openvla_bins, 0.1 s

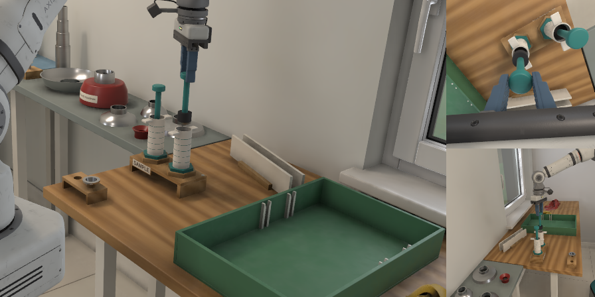R -82 -169 1411, -9 93 36, -36 -36 86, 31. Camera 639, 9 -93 -36

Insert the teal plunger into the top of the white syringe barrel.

128 131 130 128 128 128 60
